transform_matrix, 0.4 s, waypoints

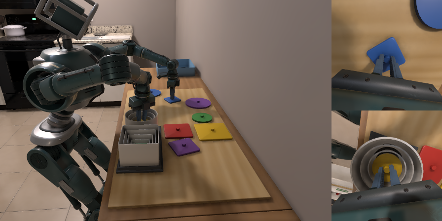R 332 -6 104, -9 11 -99, 76 65 0, 16. L 429 464 36, 0 0 -100, 10 100 0, 18. Base. Camera 571 -1016 625, -11 90 -42, 99 12 0
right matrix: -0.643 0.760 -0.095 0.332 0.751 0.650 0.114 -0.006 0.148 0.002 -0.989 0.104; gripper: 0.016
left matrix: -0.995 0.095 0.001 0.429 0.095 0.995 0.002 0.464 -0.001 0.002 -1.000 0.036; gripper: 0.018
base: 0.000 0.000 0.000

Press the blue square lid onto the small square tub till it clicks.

right matrix: -0.642 0.760 -0.098 0.332 0.752 0.650 0.112 -0.006 0.149 -0.002 -0.989 0.102; gripper: 0.008
left matrix: -0.995 0.096 0.001 0.429 0.096 0.995 0.001 0.464 -0.001 0.001 -1.000 0.035; gripper: 0.008
